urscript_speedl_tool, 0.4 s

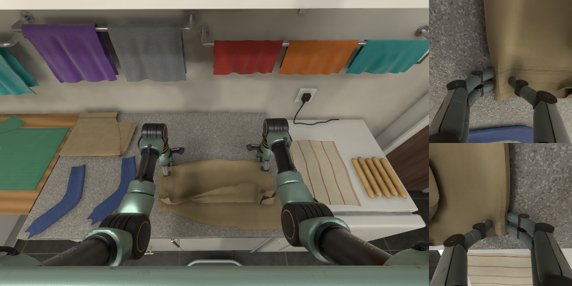R 208 741 417, 0 100 -3, -1 3 100, 23, tips 0 -22 145, 12 19 147, -12 18 147. L -198 739 393, 1 100 -3, 11 -3 -99, 23, tips 0 22 145, 12 -19 147, -12 -19 147. Base. Head 0 54. Camera 909, 0 81 58, 100 0 0

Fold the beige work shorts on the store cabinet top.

speedl(in_tool([0.000, -0.011, 0.001, 0.00, 0.00, 0.00]), a=5) # right
rq_move(234) # right
set_thumb([0.000, 0.008, 0.002]) # right
set_index([0.000, -0.015, 0.001]) # right
set_middle([0.000, -0.014, 0.000]) # right
speedl(in_tool([0.000, 0.013, -0.001, 0.00, 0.00, 0.00]), a=5) # left
rq_move(231) # left
set_thumb([0.000, 0.000, 0.000]) # left
set_index([0.000, 0.012, 0.001]) # left
set_middle([0.000, 0.013, 0.001]) # left
set_base([0.000, 0.000, 0.000])
set_head([0.00, 0.00])
